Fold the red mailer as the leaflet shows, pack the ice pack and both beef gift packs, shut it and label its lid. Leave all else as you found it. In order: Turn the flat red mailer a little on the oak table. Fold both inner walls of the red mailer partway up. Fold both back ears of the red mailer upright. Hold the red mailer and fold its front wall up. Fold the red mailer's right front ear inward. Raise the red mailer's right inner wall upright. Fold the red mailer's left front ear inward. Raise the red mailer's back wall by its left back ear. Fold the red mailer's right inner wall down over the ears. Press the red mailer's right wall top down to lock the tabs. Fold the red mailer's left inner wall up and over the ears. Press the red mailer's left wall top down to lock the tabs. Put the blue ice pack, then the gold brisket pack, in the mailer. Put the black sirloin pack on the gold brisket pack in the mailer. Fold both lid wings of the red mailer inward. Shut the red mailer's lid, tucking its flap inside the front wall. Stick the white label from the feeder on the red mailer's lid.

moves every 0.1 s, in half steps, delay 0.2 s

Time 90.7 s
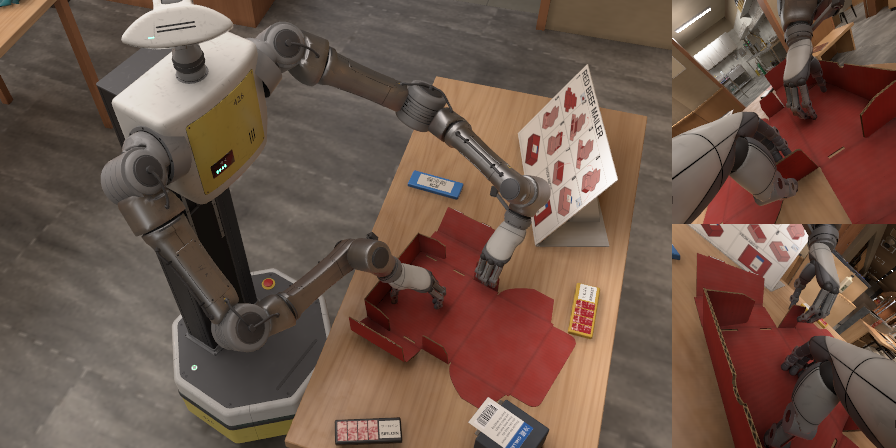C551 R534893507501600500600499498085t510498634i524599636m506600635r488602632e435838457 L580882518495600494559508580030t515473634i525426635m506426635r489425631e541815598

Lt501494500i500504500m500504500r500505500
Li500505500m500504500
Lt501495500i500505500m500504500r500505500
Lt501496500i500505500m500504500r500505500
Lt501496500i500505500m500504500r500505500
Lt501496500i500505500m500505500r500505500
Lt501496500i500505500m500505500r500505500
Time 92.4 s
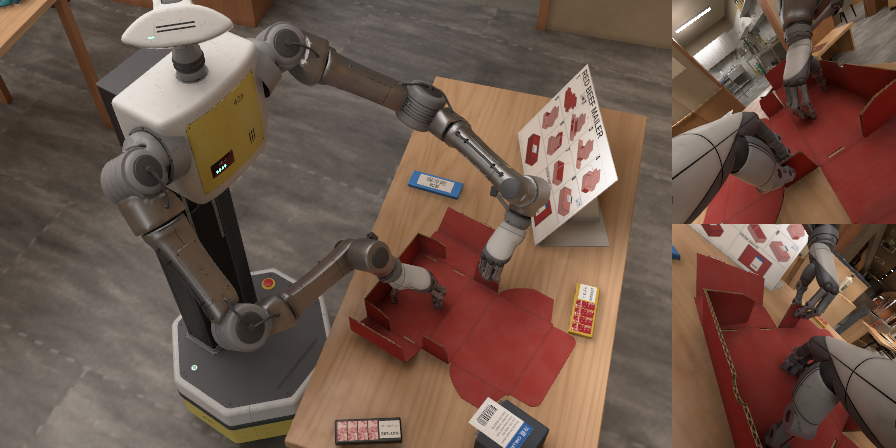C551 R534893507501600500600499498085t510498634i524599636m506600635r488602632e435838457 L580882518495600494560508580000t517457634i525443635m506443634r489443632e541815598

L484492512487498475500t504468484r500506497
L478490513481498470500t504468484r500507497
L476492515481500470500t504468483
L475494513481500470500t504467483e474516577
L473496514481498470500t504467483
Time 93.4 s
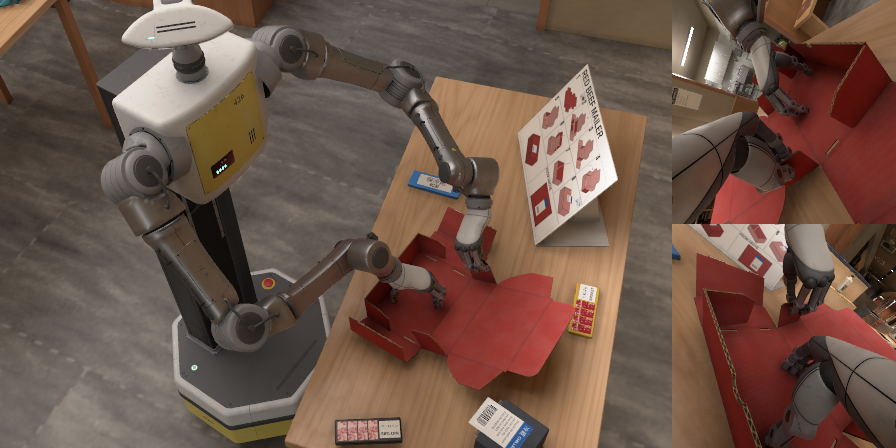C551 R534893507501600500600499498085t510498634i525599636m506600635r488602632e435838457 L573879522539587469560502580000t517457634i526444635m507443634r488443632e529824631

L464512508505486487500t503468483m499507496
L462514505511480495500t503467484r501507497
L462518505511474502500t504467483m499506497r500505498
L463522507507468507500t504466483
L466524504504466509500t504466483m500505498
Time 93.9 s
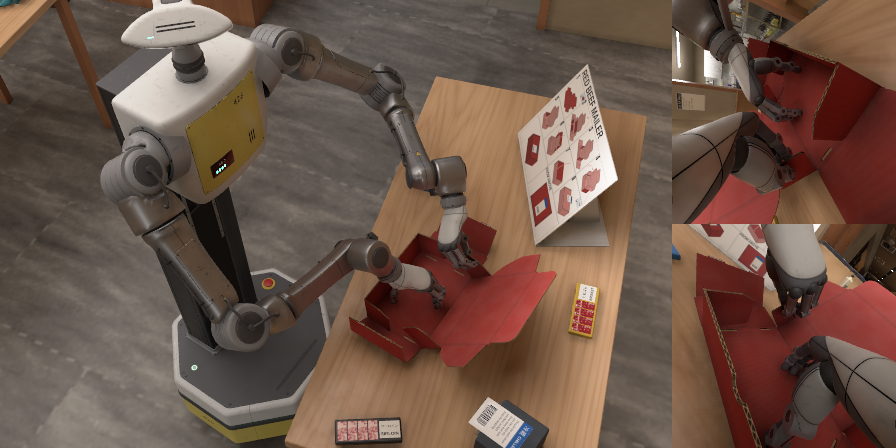C551 R534893507501600500600499498085t510498634i525599636m506600635r488602632e435838457 L567880524557577470553494585000t517458634i526445635m506444633r489444631e517834637

L471526504498466514500t504466483
L473526504493468517500t504466483
L480526502493476515500t504466483r500507497
L487524502494484509500t503466483
L491518501t503467484
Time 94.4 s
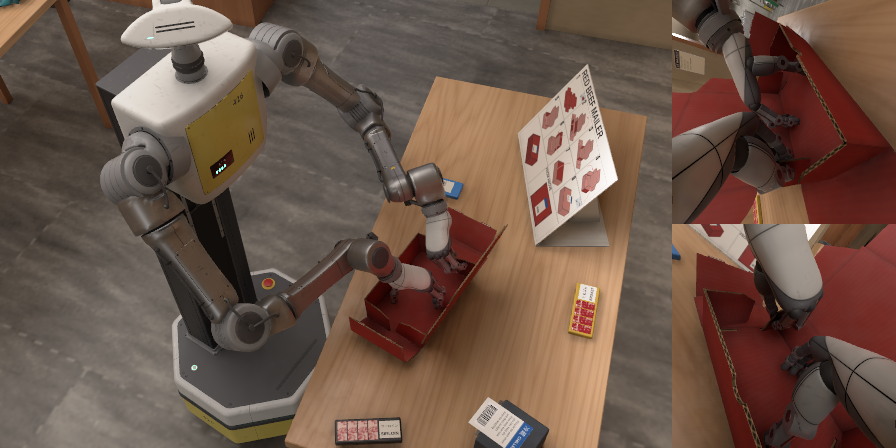C551 R533893507501600500600499498085t510498634i525599636m506600635r488602632e435838457 L559884525556582486527497596000t517458634i526445635m506444634r488443632e502848633

L495514503501496504500t503467484
L497510502t503467483r501506497
Lt503467483
R494528499 Lt503467483
R493514500t500502500i500503500r500501500 Lt503467483r500505498
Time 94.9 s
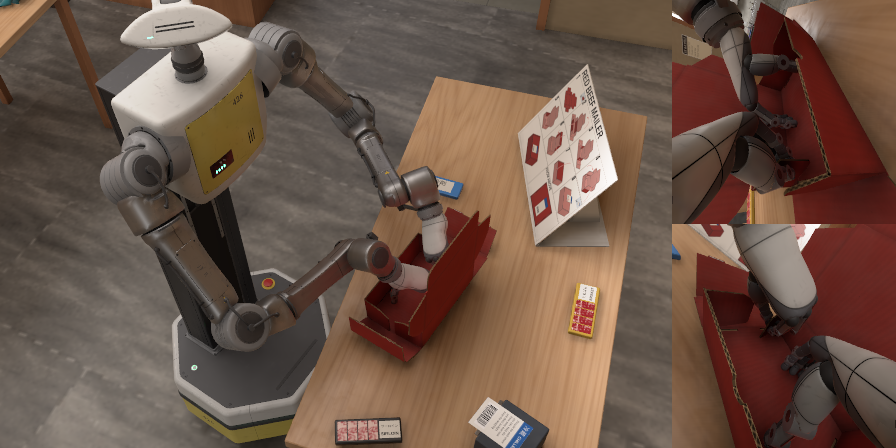C551 R533893507501600500600499498085t510498634i525599636m506600635r488602632e435838457 L557887526554583488520501598000t517457634i526445635m506444634r488444631e497851631

R493494500i500500499m500498501r500499500 Lt503467483
R494460499t501504500i500495500m500493501r500495500 Lt503467484
R497426500t501506500i500491500m500490500r500492500 Lt503467484i494518491
R495414496t501509500i500490500m500489500r500490500e517466473 Lt503467484m500505498
R492420489500498500500t502510500i500490500m500494500r500490500e513462466 Lt503467483
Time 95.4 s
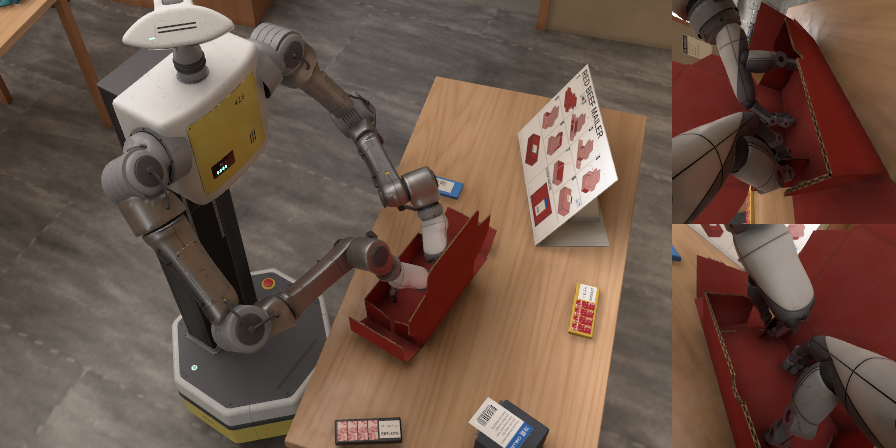C551 R533889507501600500600499498081t510501634i525598635m506598636r488601632e435837456 L558887525554584488520501598000t517457634i526444635m506444634r489443631e497851632

R483430473502484499500t502511500i500496500m500495500r500495500 Lt503467483
R474440457502470499500t501504500i500496500m500496500r500495500 Lt503467483
R469450446503464498500t501503500r500496500 Lt503467483
R467454440505462497500t500505500i500496500 Lt503467484
R465456437504462495500t501517498i500490499m500495499 Lt503467484
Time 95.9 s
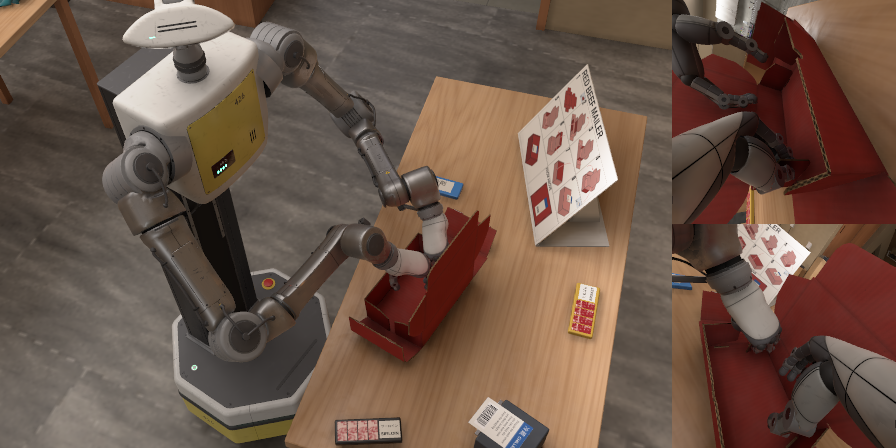C551 R530869502502600501600498509055t513515634i525587635m506586636r488588632e434827444 L558887526554583488520501598000t517457634i527445635m507443634r488443631e497851632

R463460435502462496500t500501500i501500500m501500500 Lt503467484
R462468434505462497500i500503500m500501500 Lt503467484
R460478430507462495500 Lt503467484
R456490425507464493500 Lt503467484r501506497
R454502422509464489500 Lt503467483
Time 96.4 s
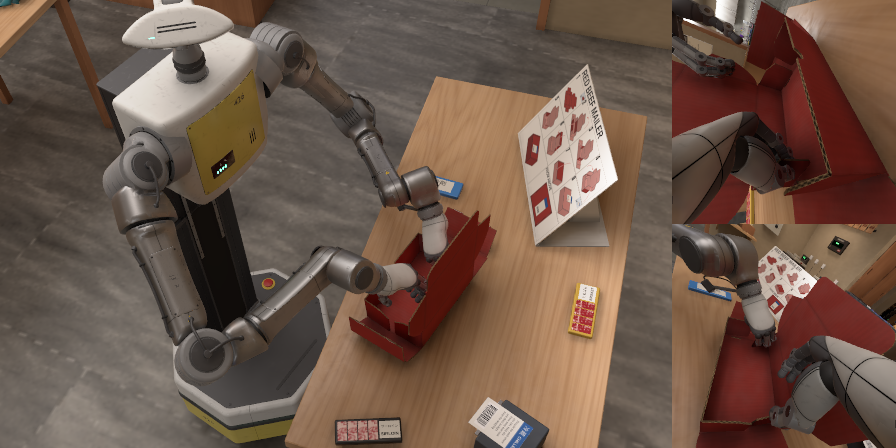C551 R520858485505600505590493543047t514520634i525583635m507584635r488585632e421809424 L558887526554583488520501598000t517457634i527445635m507444634r488443631e497851632

R452510419509466489500 Lt503467483i493518490
R451514417509468489500 Lt503467483r500505498
R455522427512478489500 Lt503467483
R460536440515488490500 Lt503467484m499504499
R471558459515494490500 Lt503467484
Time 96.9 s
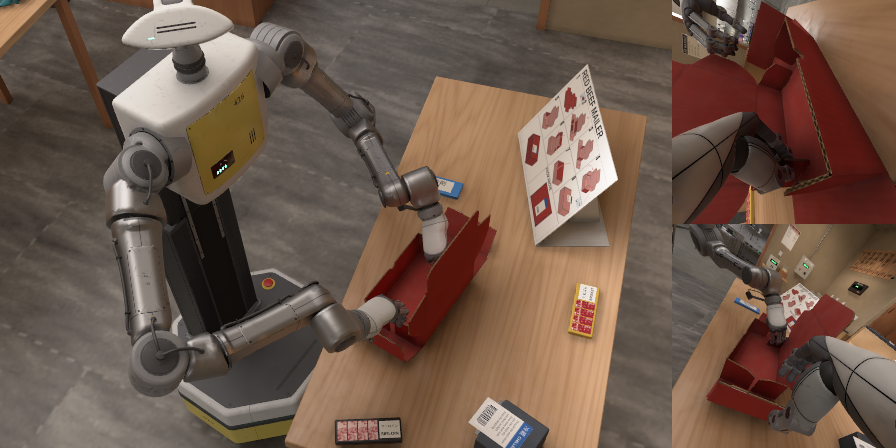C551 R508859465512598514570481569051t513518634i525584635m506585635r488585632e406791413 L558887526554583488520501598000t517457634i527445635m507444634r489443630e497851632

R485576479515498490500 Lt503467483
R495586496515500490500 Lt503467484m500505498
R501582504515500490500e501582536 Lt503467483i494519490
R509556516515500487500 Lt503467483
R517526524515500487500 Lt503467484
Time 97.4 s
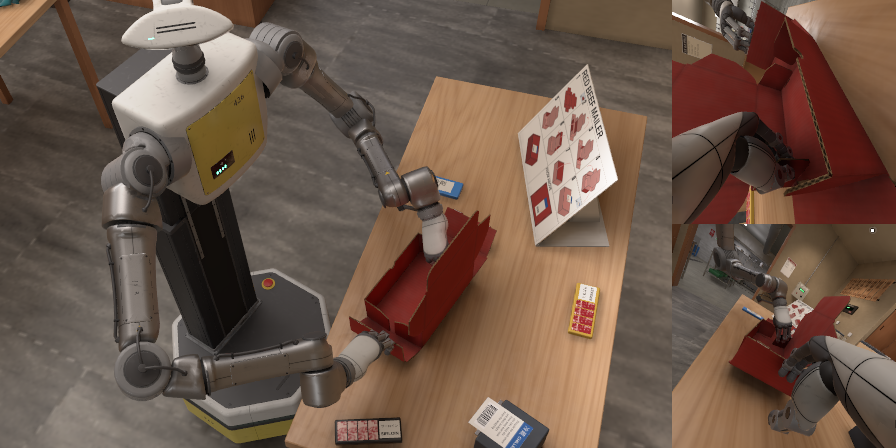C551 R503875456521593529563464569051t513517634i525584635m506585635r488585632e397807417 L558887525554584488520501598000t517457634i527444635m506443634r489443630e497851632

R522506531518500487500 Lt503468484i497519491
R522496534521500485500 Lt503468484
R522490534523500484500 Lt503468484
R522488534521500485500 Lt503468484
R524490537518500487500 Lt503468484
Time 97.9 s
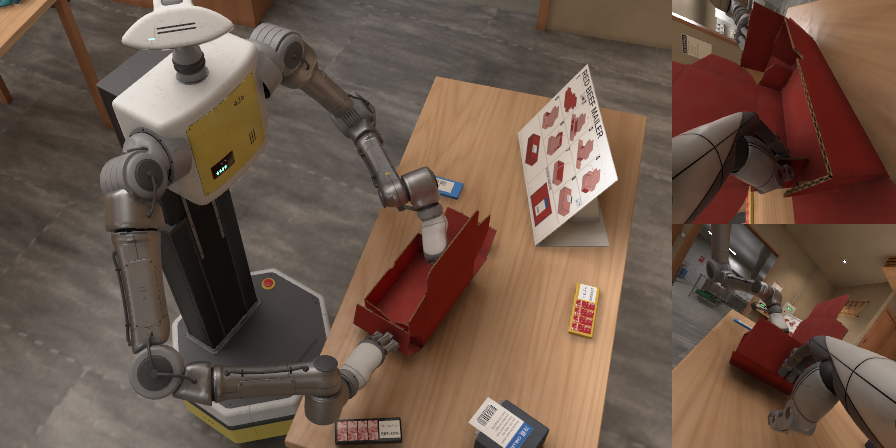C551 R508882463533583544557445561051t513517634i525584635m506584635r488585632e398823426 L557887525554584488520501598000t517457633i523443635m507443634r489443631e497851632

R525494539515500490500i500502500e521528529 Lt503468484
R525494539510500493500i501502501e525518521 Lt503468484
R525492539e524508513 Lt502468484
R528488539e523500505 Lt502468484
R527486537496502501500e524492500 Lt502468484
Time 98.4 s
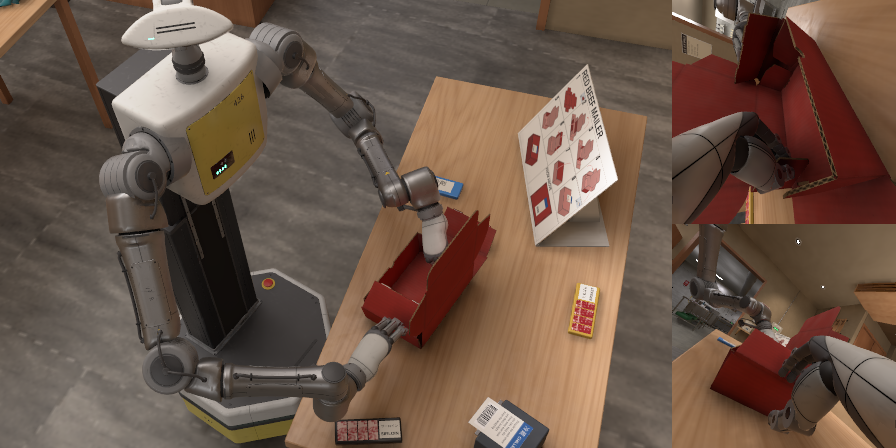C551 R514879472542571557550430551051t513517634i525584635m506584635r488585632e402832434 L557887525553584488520501598000t517456633i523443635m507443634r489443630e497851632

R525488539491500504500 Lt502468484
R523496540485500510500i499499500m500503502r500498500 Lt502468485i497521490r500502499
R521502536479500515500t500501500i499498499 Lt502469485
R515504528474500519500t500502500i500497499m500501500 Lt502469484
R509506523471500521500t500503500m500499500r500496500 Lt502468484
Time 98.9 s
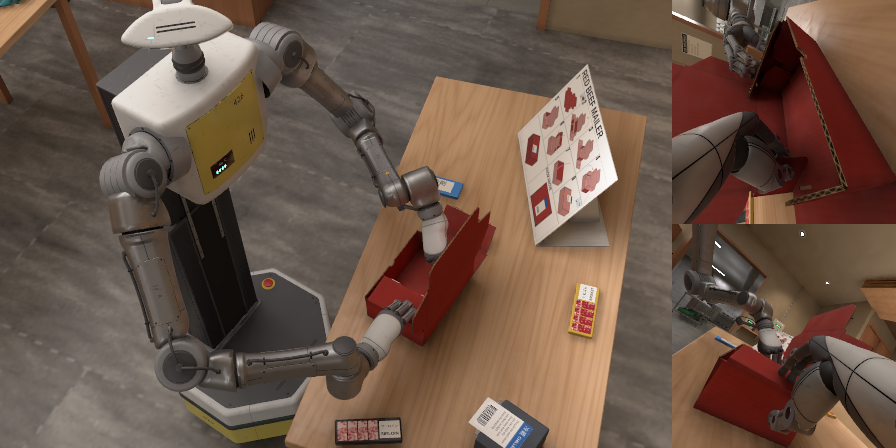C551 R521877482539575553552434554051t513517634i525585636m506584635r488585632e409829433 L558887526553584489520501598000t517456633i524443636m507444634r489445630e497850632

R504506519469500522500t500507499i500496500m500498500r500495500e573394460 Lt502468484
R502508513471500521500t500506499e584380470 Lt502468484
R502510506471500521500t500505500e593372485 Lt502468484i495521489
R501512504474500519500t500505500i500497500m500497500r500498499e588388503 Lt502468484
R498514501477500516500t500505500i500497500m500497500e569426514 Lt502469484
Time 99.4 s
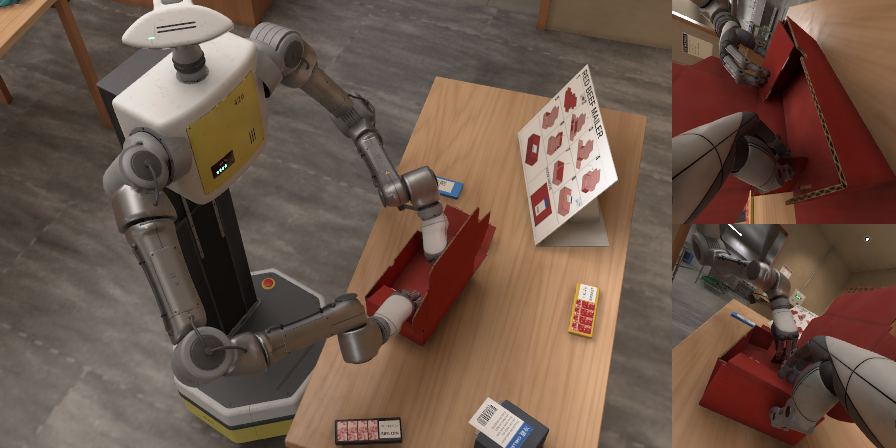C551 R524880487523592531562461568043t514522634i525580635m506583635r488580632e425804423 L558887526553584489520501598000t517456634i526443636m507444634r489445630e497851632

R496516501482500516500t500505499i500497499m500496499e540468515 Lt501469484
R496516501485502513500t500504499i500496499m500495499e521494512 Lt501469484
R494518499487502509500t499503500i500496500e511504509 Lt501469484
R493518497490500507500t500502500i500498500e509510509 Lt501469484m500505497
R493518497490500507500t500502500i500498500m500498500e509510509 Lt501469484
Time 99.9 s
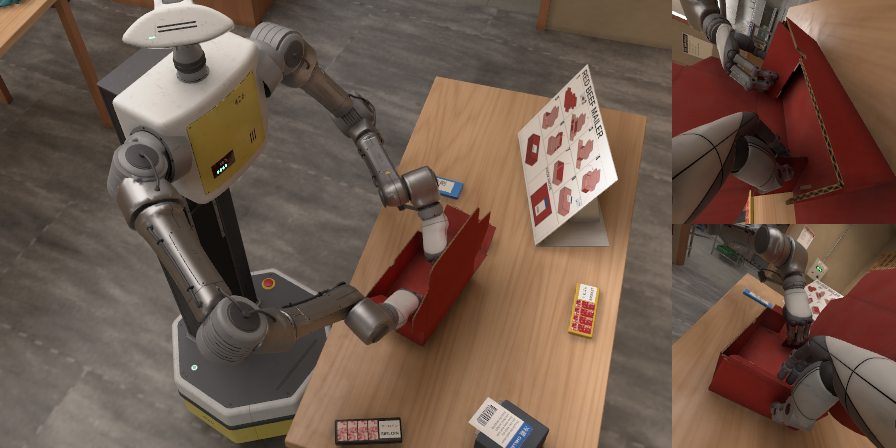C551 R524883486510599513566484573034t515528633i525577634m506580635r488578631e441787425 L558887526553584488520501598000t518456633i524442635m507443634r489445630e497851632

R494518499490502507500t500503500i500497500m500497501 Lt501469485r499502499
R495518496490502507500t500502500m500497500 Lt501469485m499505498
R494518495493500507500t499501500 Lt501469485
R493516493495500506500t499500500 Lt501469485
R491516494495502503500t499501500 Lt501469484
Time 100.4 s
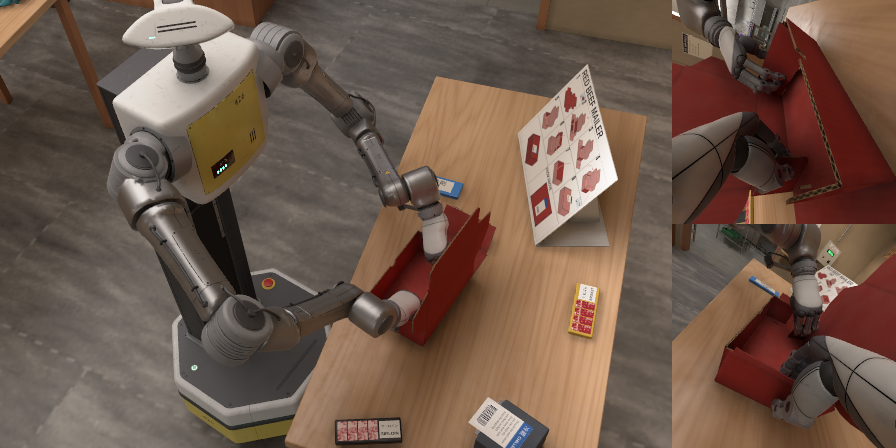C551 R523886486504600504567494574028t516532633i525575635m506577635r488578631e442789427 L558887526553584488520501598000t518456633i524442635m507443634r488445630e497851632

R491514494495502503500t499502499i499497499 Lt501469484m500506497
R490514493t500503499i499496499 Lt500469484
R493512493t500505499i499494499m500495500 Lt500469485
R493510493t500505499i500494499 Lt500469485
R493512493t500505498i500493499 Lt500469485
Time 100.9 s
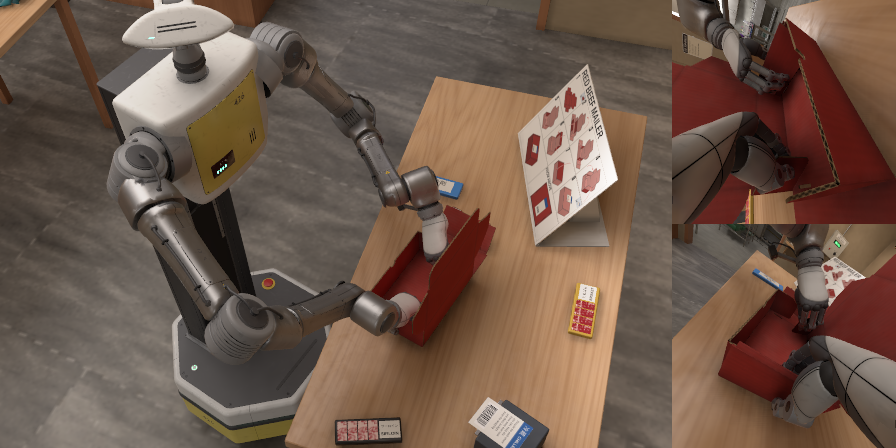C551 R522889485501600500567499574026t516533633i525574635m506577635r488578631e443790428 L558887526553584488520501598000t518456633i524443635m507443634r488445630e497851632

R493514493t500505499i499493499m500495499 Lt500469485
R492516496t499505499i499493499m500495499r500499500 Lt500469485
R492516496t499506499i499492499m500495499 Lt500469485
Rt500507498i499492498m500495499 Lt500469485
Rt500509497i499491498m500494499r500499500 Lt500469485
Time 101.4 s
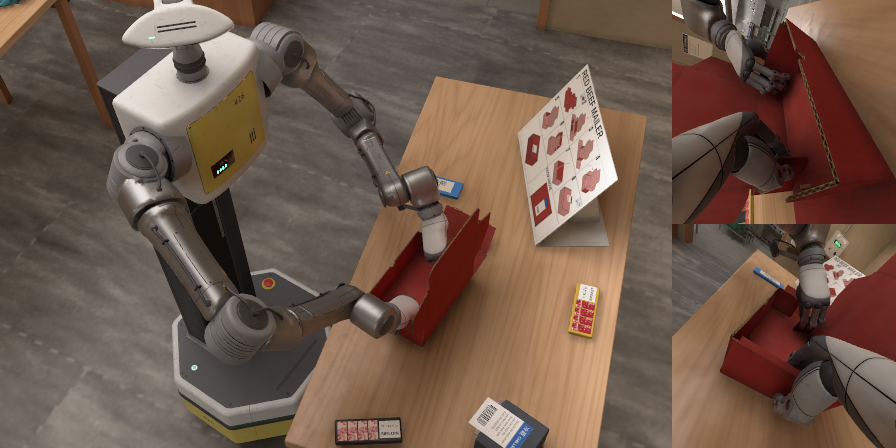C551 R522890485502600500567499574017t517539632i524571635m506573635r488577631e443791428 L557887526553584488520501598000t518456633i524443635m507443634r488445630e497851632

Rt500510497i499491498 Lt499469485r501502499
Rt500510497m500495499r500498500 Lt499469485
Rt500512496i499491497m500495499 Lt499469485
Rt500513496i499490497m500494499r500498500 Lt499469485r500501500
Rt500513495i499489497r500498500 Lt499469485i496521490
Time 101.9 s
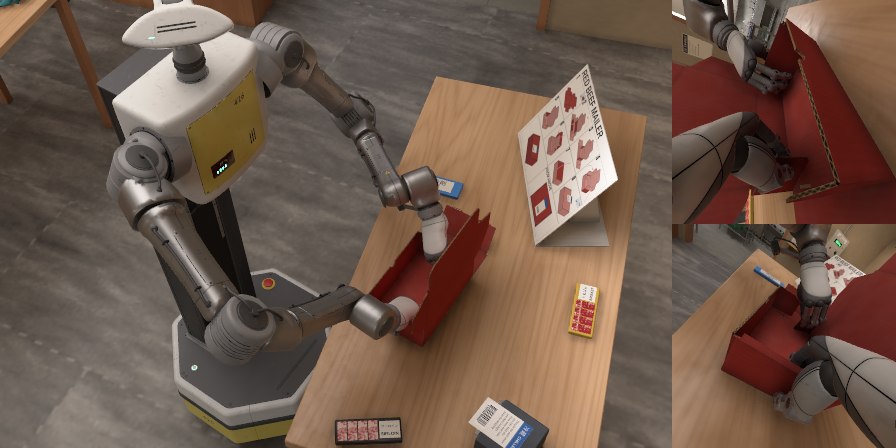C551 R522891484501600500567499574011t517541631i524567634m507570634r488576631e443791428 L557887526553584488520501598000t518456633i524443635m507443634r489445630e497851632

Rt500514495i499489497m500494498r500498500 Lt499469485
Rt500516494i499488496m499493498r500498500 Lt499469485r500502499
Rt500517494i499488496r500498500 Lt499469485
Rt500518493i499488496m500493498r500498500 Lt499469485
Rt500519492i499487496m500493498r500498500 Lt499469484
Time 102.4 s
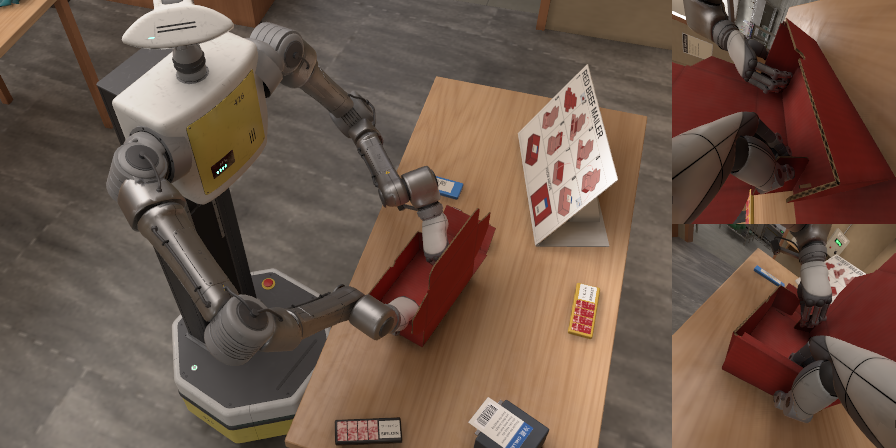C551 R522891484501600500567499574007t518543631i524565634m507568634r489573631e443791428 L558887526553584488520501598000t517456634i526443635m507443634r489444630e497851632

Rt500520491i498486495m500492497r500497500 Lt499469485
Rt500520491 Lt499469485
Rt500520491m500492497r500497500 Lt499469485
Rt500520491 Lt499469485
Rt500520491r500497499 L500498500500500500500t499469484
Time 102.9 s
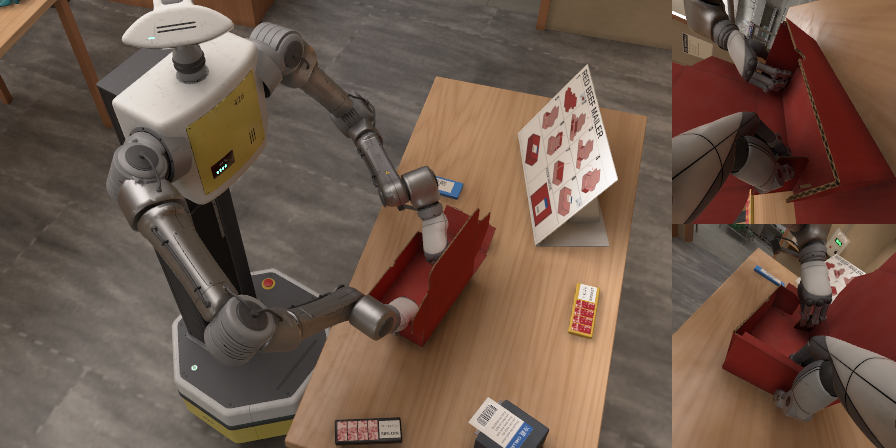C551 R522891484501600500567499574005t518544631i524564634m507566635r489569631e443791428 L558887526553584488520501598000t517456634i526443635m507443634r489444630e497851632

Rt499520491r500497499 Lt499469484
Rt499520491 Lt499469485
Rt499520491 L497500500t499469485
Rt499520491 Lt499469485
Rt499520491 Lt499481492i496513494m499504498r500501500
Rt499520491 Lt500497499i499502499m500501500r500501500
Rt499520491 Lt500501500i500499500m500499500r500499500
Rt498520491 Li501499500
Rt498519491 Lm500499500r500498500
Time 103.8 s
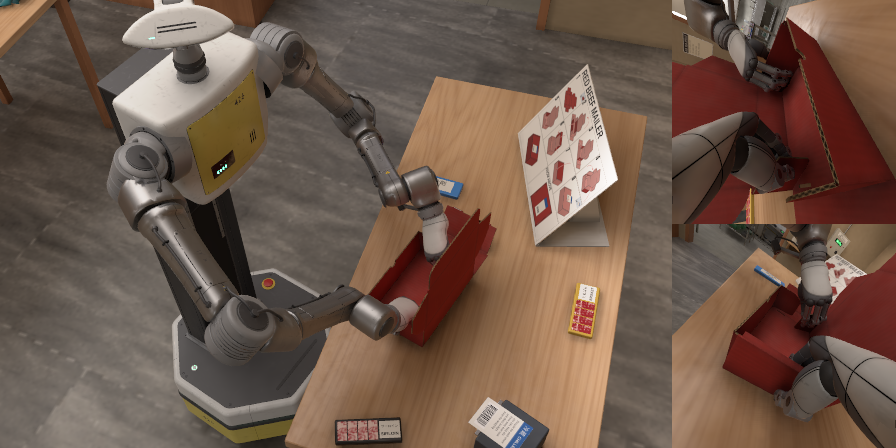C551 R522891484501600500567499574004t518544631i524563634m507566635r489568631e443791428 L558887526554584488520501598000t517457634i525442635m507443635r489444631e497851632

Rt498519491 Lt500500499i500499500m500499500
Rt498519491 Lt500503500i500496500m500496500r500496500
Rt498519492 Lt499508500i500490500m500492500r500491500
Rt498519492 Li499492500
Rt498519492 Li499496500m500495501r500494501
Rt497519492
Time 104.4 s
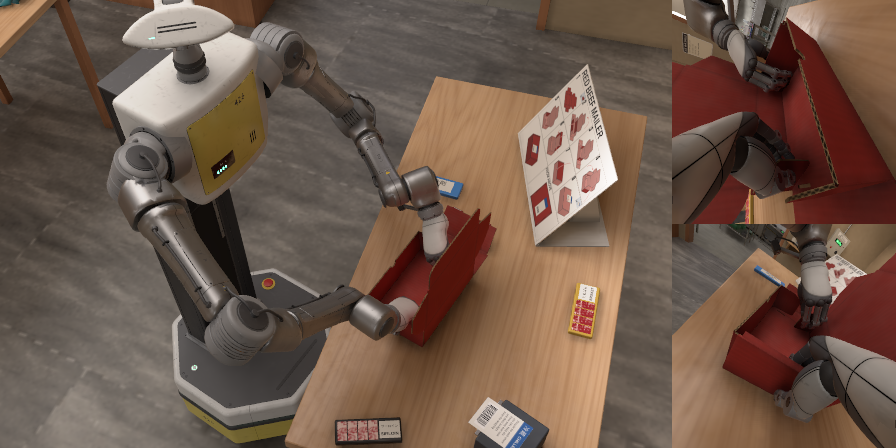C551 R522891484501600500567499574004t518544631i524563634m507566635r489568631e443791428 L558887526553584488520501598013t516464634i526434636m507436635r489436631e497851632

Rt497519492i499487495
Rt497519491 L493484500t500503501i500497500m499497500r500497500
Rt497519491 L480446502t499506501i500494500m499493500r500493500
Rt497519492 L469420505501500502500t499509500i500491500m500490500r500490500
Rt497519492i498488495 L468418503500498503500t498510500i500490500m500489500r500489500
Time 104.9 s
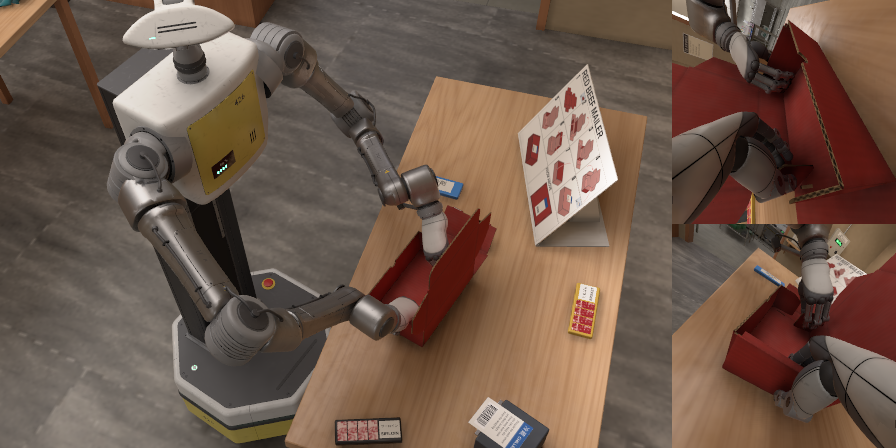C551 R522891484501600500567499574004t518544631i525563634m507565634r489568631e443791428 L557884526553584489520501598022t515469634i525431636m506431635r489431631e497851632

Rt497519492 L466432497499490506500t498511500i500489500m500490500r500490500
Rt497519492 L456454487497480512500t499507500m500493500r500493500
Rt497519492 L447474481494472519500
Rt497519492r500497499 L446488480492468520500
Rt496519492 L449492480491468519500e440540440
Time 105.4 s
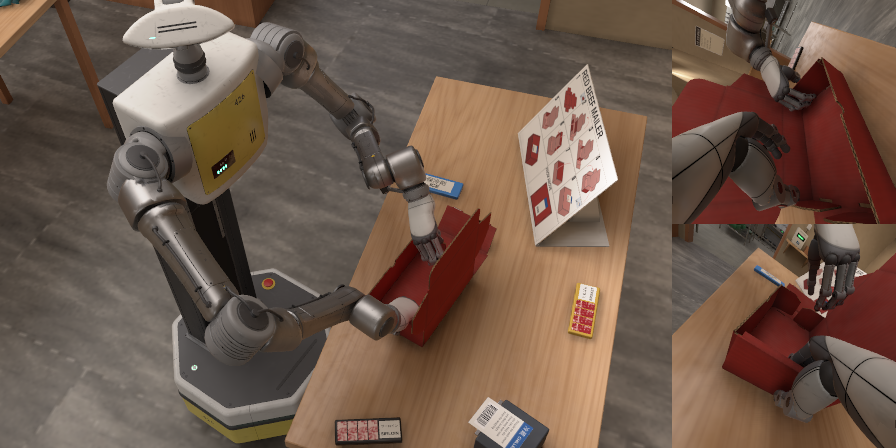C551 R522891484501600500567499574004t518544631i525563634m507565634r489568631e443791428 L546867525548587492509504599050t513483634i525416636m506416635r489416632e497851630

Rt496519492 L450494479491468519500e439536438
Rt496519492 L450496479492468520500
Rt496519492 L450496479492468520500
Rt496519492 L450494479494468519500e450516447
Rt496519492 L449494480494468519500e474508464
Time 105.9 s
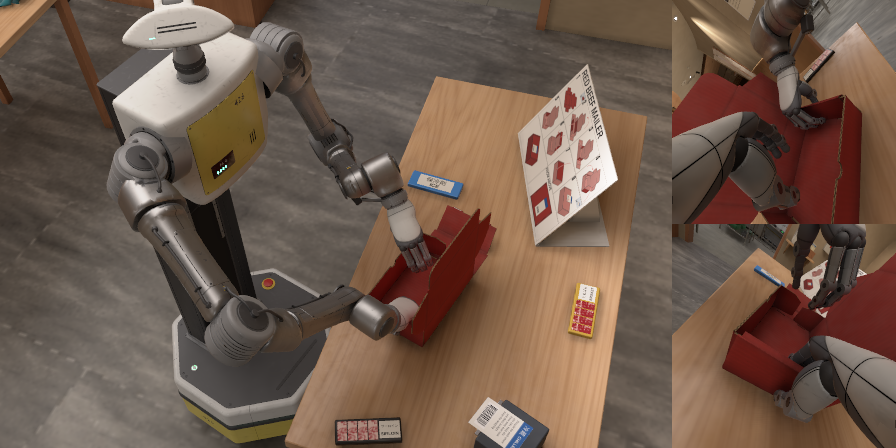C551 R522891484501600500567499574004t518544631i525563634m507565634r489568631e443791428 L532866519532595497478511597051t513483634i525415636m506416635r489415632e481861616

Rt496519492 L450496482492468520500e493502480
Rt496519492 L450496482491470519500e503502483
Rt496519492 L449496477491470519500e506500481
Rt496519492 L446500470494470519500e506500474
Rt495519492 L445508458494472516500e511496467
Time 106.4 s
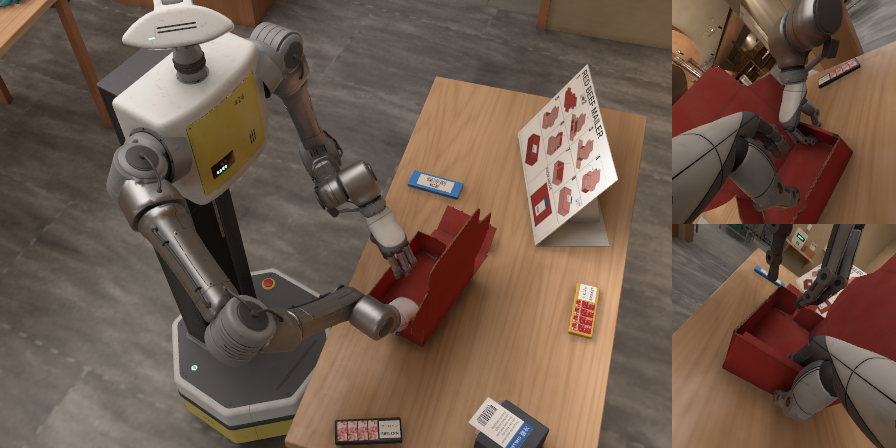C551 R522891484501600500567499574004t518544631i525563634m507565634r489568631e443791428 L518865514516599497448511585051t513483634i525415636m506416635r489415632e474863607

Rt495519492 L446518445496476508500e524494465
Rt495519492 L452526443498480504500e537492466
Rt495519492 L464534457498488501500e536490479
Rt495519492 L480534475498494501500e529492496
Rt495519492 L491530491e525494507
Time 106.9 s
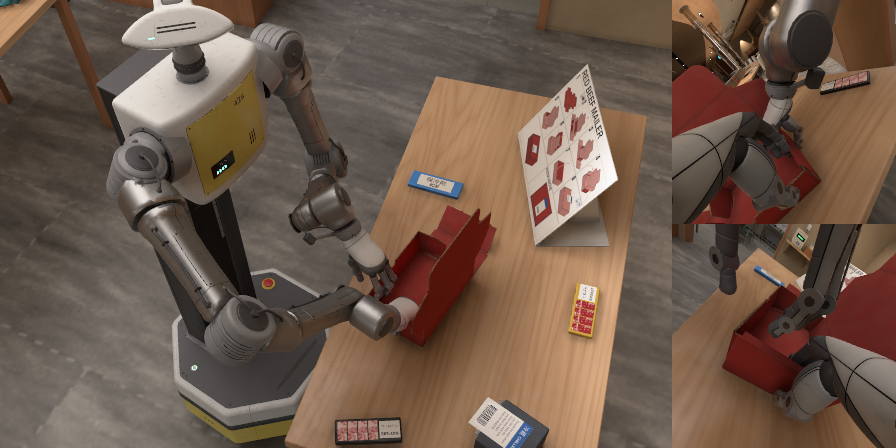C551 R522891484501600500567499574004t518544631i525563634m507565635r489568631e443791428 L504870501507600496429508570051t513483634i525415636m506416635r489415632e478862599

Rt495519492 L498524501e518496512
Rt495519492 L500526503e508498511
Rt495519492 L498532504
Rt494519492i498487495 L498536504
Rt494519492 L496538505
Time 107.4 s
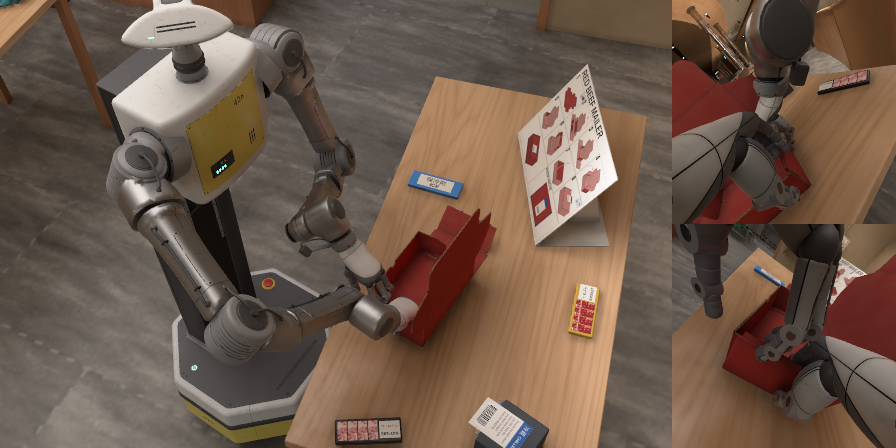C551 R522891484501600500567499574004t518544631i525563634m507565635r489568631e443791428 L503875498509599493428511568051t513483634i525415636m506417632r489415632e484861600

Rt494519492 L496536505m501500505
Rt494518492m499492497
Rt494518493 Lm501500507
Rt494518493 Lm501500508
Rt494518493
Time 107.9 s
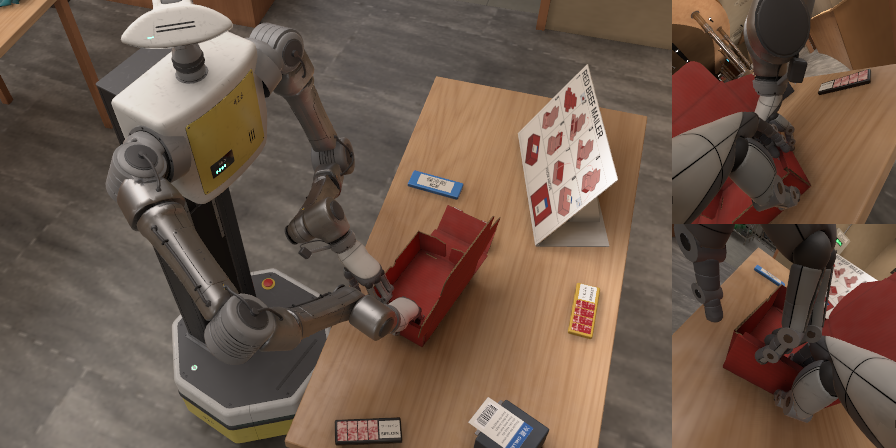C551 R522891484501600500567499574004t518544631i525563634m507566635r489568631e444791428 L503876498511599492428513568051t513483634i525415636m506417630r489415632e484861601

Rt494518492 Lm501499508
Rt493517493 Lm501498508
Rt492513495i498489496m500493497 L496536505
R496504501t492510496i499491497m500494497 L496538505m502498508
Rt493508497i499492498m500495498r501498499 L496542505m502497508
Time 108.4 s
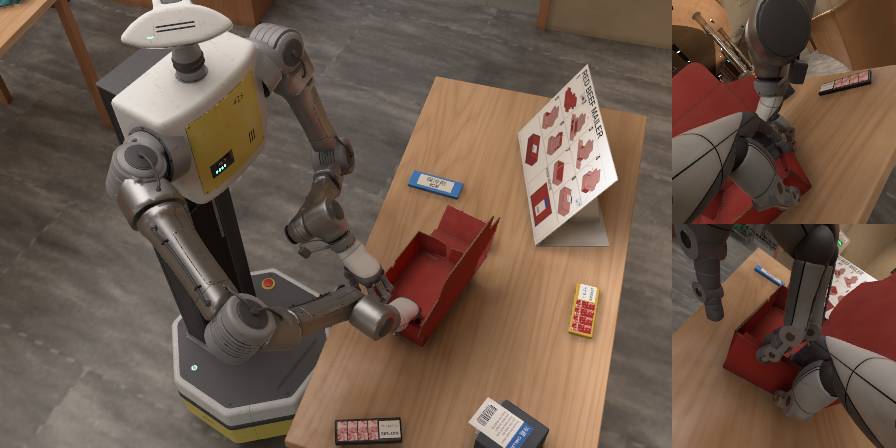C551 R522891484501600500567499574004t518544631i525563634m506566635r489568631e444791428 L503875498511599492428514568050t513483634i525415636m506418632r489415632e484861601

R496504501t493507498i499493498 L496542505
Rt494507498i499494498
R497506500t494508498r500499500 L496544505
Rt494508497 Lm500496507
Rt494508497
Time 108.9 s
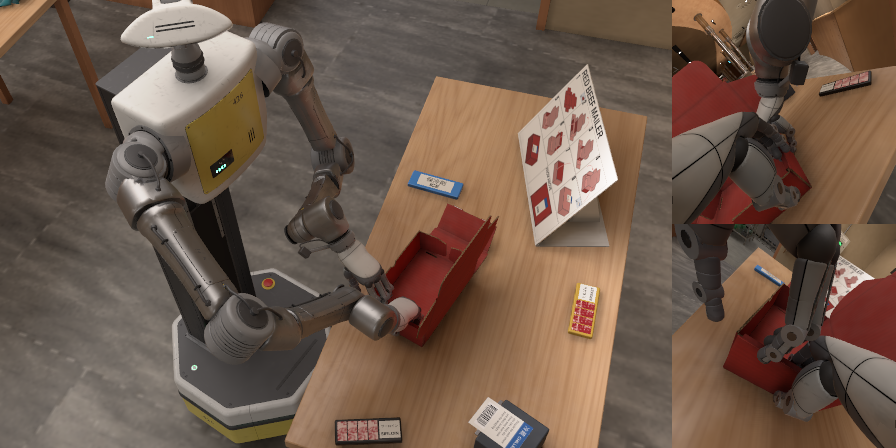C551 R522892484501600500567499574006t517543632i525563635m506566635r489568630e444791428 L503875498512599491428515568050t513483634i525415636m507418634r489415632e483861601

Rt494508497m500496499 Lm500495507
Rt494507498
Rt494507498
Rt494507497 Lm500494507
Rt494508497
Rt494508497 Lm500493507
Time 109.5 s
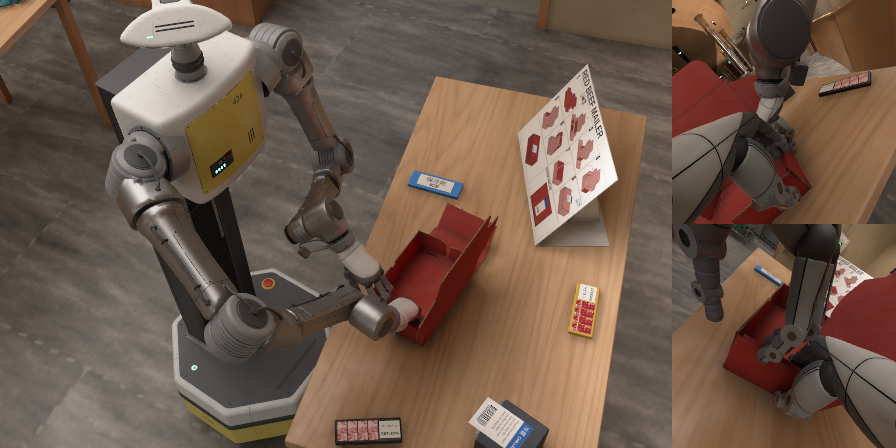C551 R522892484501600500567499574006t517542633i525563635m507565635r489568631e444791429 L503875498512599491428515568050t513483634i525415636m507418633r489415632e483861601

Rt494508497
Rt494508497 L497536507
Rt494508497 L495524506
Rt494507497 L493514505510502510500m500493506
Rt495507498i500495499 L495504503
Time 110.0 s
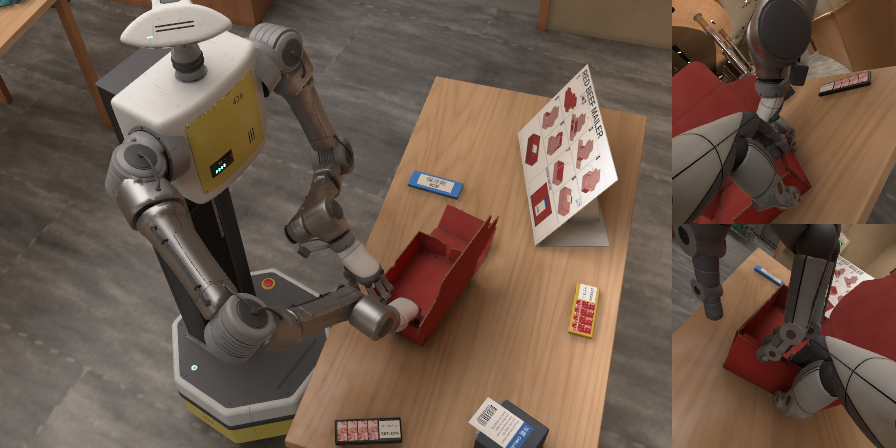C551 R522892484501600500567499574006t517542632i525563635m507565635r489568631e444791429 L503875498511599491428514568051t513483634i525415636m506417634r489415632e483861601

R496502501t498503499i500498499m500498499 L497496502m501494504
R495498503t500501500i499500500m500501500r500501500 L496486501505502507500m501494502
R496496508501500502500t500499500i499501500 L496486501m501494501
R497494510i500501500m500501500r500501500 Lm500501498
R499494508t500499500i500501500m500501500r500502500 Lm500504497
